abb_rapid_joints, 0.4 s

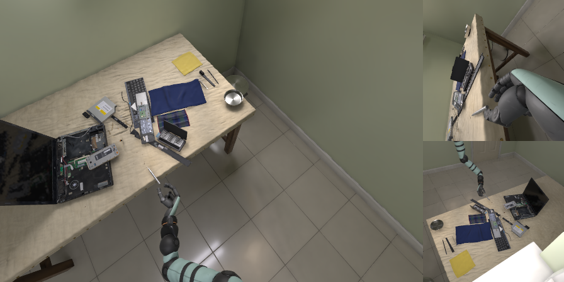R joints -50 5 53 68 -10 151, 456 94 765, 100 10 2, 9 -81 -57, 25, tips 15 27 124, 22 67 125, 5 67 125, -11 40 66, -27 38 59. Torso joints 396. Base. Camera 246 -34 1577, 30 -22 -93, -59 -81 0
MoveAbsJ [-50.2,5.4,53.2,68.2,-9.5,150.7], vmax, fine, tool0;
g_MoveTo 24.9;
Set_thumb [15.4,26.9,124.4];
Set_index [22.3,66.9,124.9];
Set_middle [5.0,66.7,124.8];
Set_ring [-11.3,40.1,66.1];
Set_little [-27.0,37.6,59.4];
Set_torso [395.7];
Set_base [0.0,0.0,0.0];

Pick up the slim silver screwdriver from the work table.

MoveAbsJ [-48.4,7.0,51.2,66.7,-8.5,150.6], vmax, fine, tool0;
g_MoveTo 24.5;
Set_thumb [15.5,26.8,124.4];
Set_index [22.1,67.0,125.2];
Set_middle [5.0,67.1,125.0];
Set_ring [-11.5,40.0,65.7];
Set_little [-27.3,37.6,59.2];
